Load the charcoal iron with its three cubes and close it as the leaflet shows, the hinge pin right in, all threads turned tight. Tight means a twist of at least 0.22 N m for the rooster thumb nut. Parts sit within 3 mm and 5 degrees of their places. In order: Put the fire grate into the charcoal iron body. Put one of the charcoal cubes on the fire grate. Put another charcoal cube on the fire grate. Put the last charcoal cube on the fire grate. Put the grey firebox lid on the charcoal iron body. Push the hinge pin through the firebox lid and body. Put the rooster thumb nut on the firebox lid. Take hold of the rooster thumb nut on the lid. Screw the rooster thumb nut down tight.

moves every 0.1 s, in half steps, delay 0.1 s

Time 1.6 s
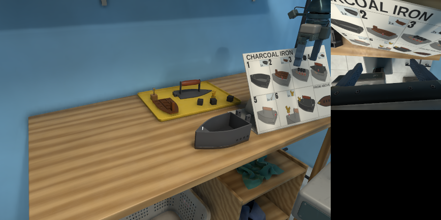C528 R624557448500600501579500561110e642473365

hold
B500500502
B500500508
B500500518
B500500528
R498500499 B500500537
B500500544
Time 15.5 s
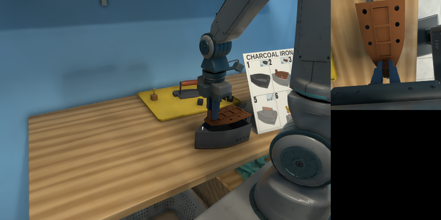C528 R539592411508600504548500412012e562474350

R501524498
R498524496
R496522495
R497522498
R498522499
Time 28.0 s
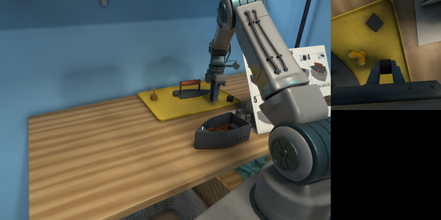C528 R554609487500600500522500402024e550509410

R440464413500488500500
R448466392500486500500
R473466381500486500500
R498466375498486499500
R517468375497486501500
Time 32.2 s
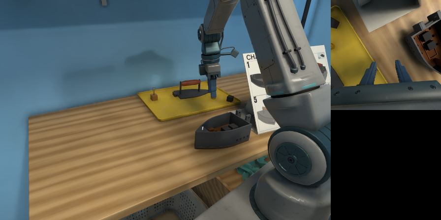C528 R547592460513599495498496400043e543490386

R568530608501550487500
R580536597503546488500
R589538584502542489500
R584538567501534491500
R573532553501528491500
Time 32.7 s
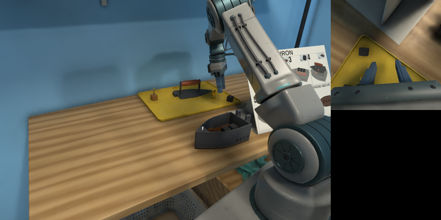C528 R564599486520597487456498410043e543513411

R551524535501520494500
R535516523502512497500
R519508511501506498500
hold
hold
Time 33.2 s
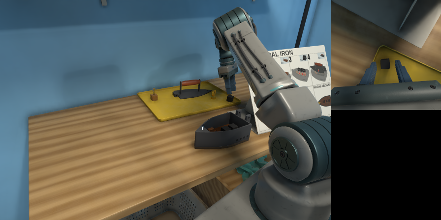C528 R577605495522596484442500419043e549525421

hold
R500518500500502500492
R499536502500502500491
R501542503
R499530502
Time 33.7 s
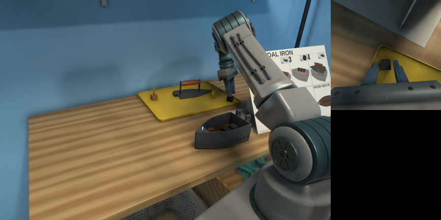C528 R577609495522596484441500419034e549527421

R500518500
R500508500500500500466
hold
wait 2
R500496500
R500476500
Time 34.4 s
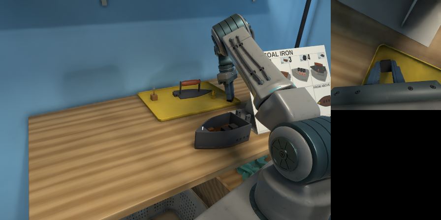C528 R577613495522596484441500419024e549529422

R497452498
R486432489500494500500
R471428475500488500500
R446436454500476500500
R426450432500466500500
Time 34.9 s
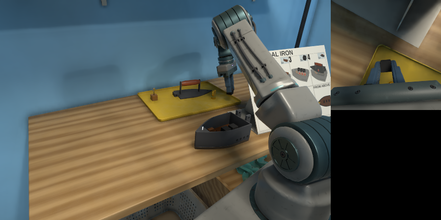C528 R574601493523596485444500417024e547522418

R418462416500460500500e457408412
R423466407498458499500
R435472398498456499500
R444478392497454501500
R458486384499452502500
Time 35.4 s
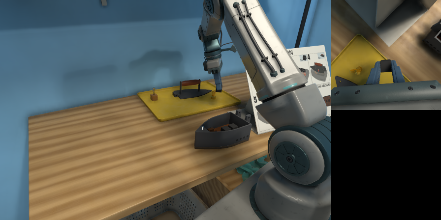C528 R556591472527596494475501403024e538499396

R469490381499452502500
R475494378500454500500
R480498378498454499500
R485504377498454499500
R489510379498456499500
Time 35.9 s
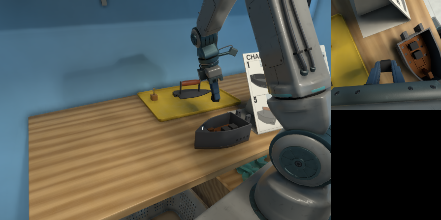C528 R547589442527596505517501401024e544482368

R496524383498460499500
R503542397497464501500
R505560433499476502500
R504568470
R500558496
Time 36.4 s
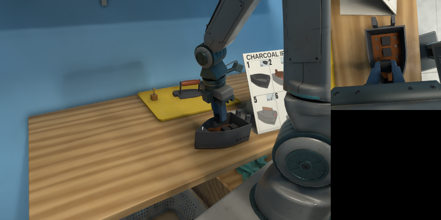C528 R546597416524596514548500412024e555475354

R500540500
R500520500500500500500
hold
R499500502
hold
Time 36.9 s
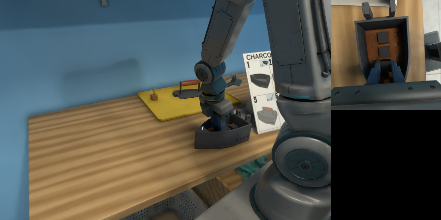C528 R546606415524596513549500413024e547478359

hold
R500504500
R500510500
R500514500
R500514500
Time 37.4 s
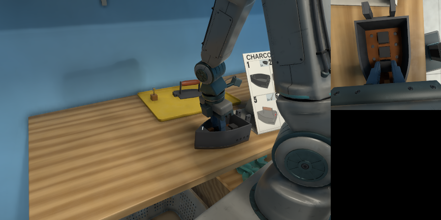C528 R546607415524596513549500413024e547478359

hold
R500506500500500500512
hold
hold
hold
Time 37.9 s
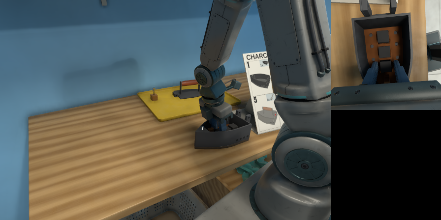C528 R546609415524596513548500413036e545479361

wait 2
R500474500
R499448502500498500500
R499424506500494500500
R499422518499486497500
R496442542496468495500
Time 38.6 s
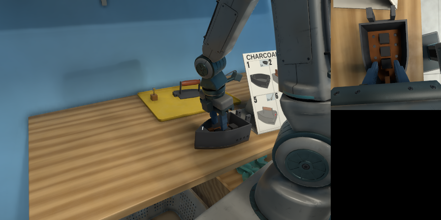C528 R546600416524596514550500413036e552476355

R492470563495452492503
R489492577495442490500
R487500581495438490500
R487500581493436491500
R489500580493438491500
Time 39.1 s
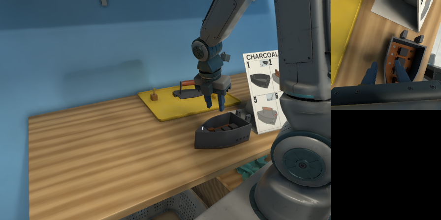C528 R544592431523595520580493440039e552477358

R489500580495438492500
R488502579496438491503
R488500579496436491500
R488500579496436491500
R488500579495438492500
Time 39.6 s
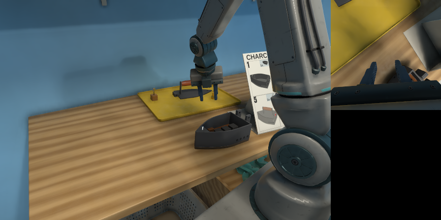C528 R541592451518595526598483491042e548481370

R486502578493438491503
R486500578493438491500
R488500579496436491500
R488500579496436491500
R486500578495438492503
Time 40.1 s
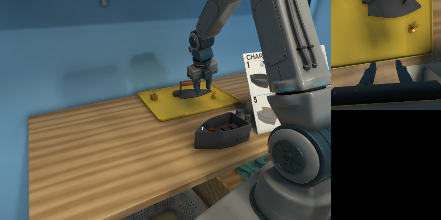C528 R538592471511595530587477544045e551486383

R486500578495438492500
R487500576495438492500
R487502576496436491500
R487502576496436491503
R487502576495438490500
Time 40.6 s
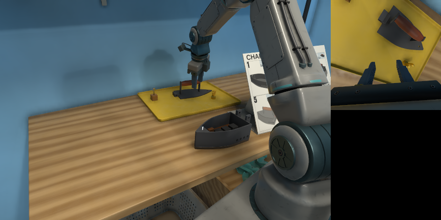C528 R534592490502596529549474583048e557496399

R487500576493438491500
R485500575495438492500
R487500572495440492503
R489500561497448493500
R491502553497456493500
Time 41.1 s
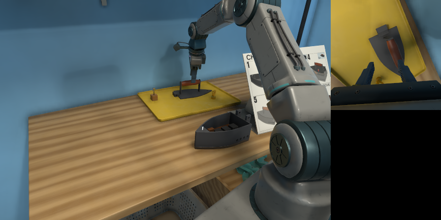C528 R531592509496597523496477597054e561513415

R495500539499468495500
R495500525499480497500
R497500512500490500500
hold
hold
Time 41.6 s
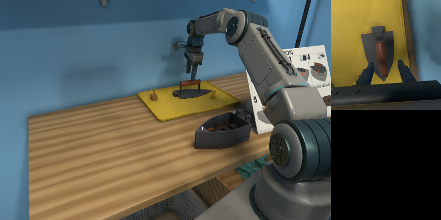C528 R530593518494598520471480594054e560526423

hold
hold
R498516499502500501492
R498532499503500499491
R501544498503500499500
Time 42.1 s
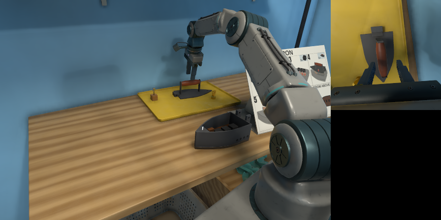C528 R530595518493598520471479593045e560526423

R500544500
R501536498
R500526500
R500512500
R500506500500500500460
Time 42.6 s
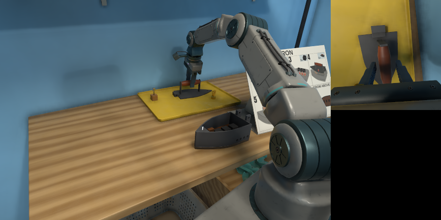C528 R530604518494598521471478593045e560527424

R500502500500500500460
R500500500500500500460
R500500500500500500490
R500496500500500500490
R500474500500500500490
R501448498502502501500
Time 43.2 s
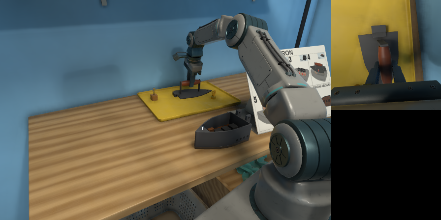C528 R530604518494598521471478593026e560528424

R502420489502512501500
R505410473502524501500
R506428452500540500500
R509452435500554500500
R511470427500562500500
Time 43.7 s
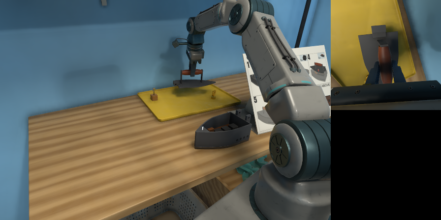C528 R531588512498598522491478597026e560517418

R511472427500562500500
R512474426500562500500
R509474426500562500500
R510476425500564500500
R512478426498564499500
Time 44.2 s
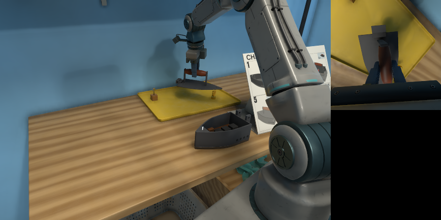C528 R533583493509597520543478587026e555500403

R517482426498562499500
R515484428500562500500
R517484426500562500500e498470457
R517486426500564500500e500472461
R518488427500564500500
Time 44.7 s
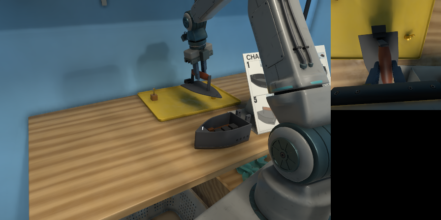C528 R537580475518598512583478551026e552491391

R518490427500562500500
R516490426498562499500
R518492427498562499500
R520492428500562500500
R518494427500562500500
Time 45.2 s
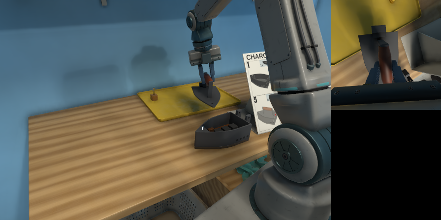C528 R542579456521598500598479499026e552484381

R518492427500564500500
R518494427500564500500
R518494427500562500500
R518496427500562500500
R516496430500562500500
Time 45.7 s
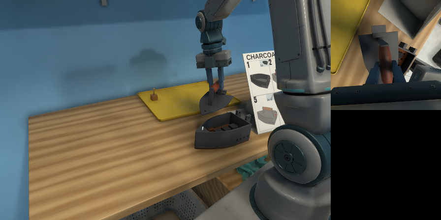C528 R547578438518598490583479448026e555479370

R517496433498560499500
R514496441497552501500
R513500452500542500500
R508510467500528500500
R504518481500514500500
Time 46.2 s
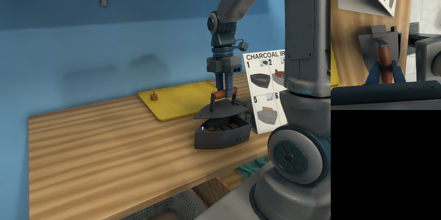C528 R550579423511598483551480416026e560476361

R500514496
hold
hold
hold
hold
R502496497
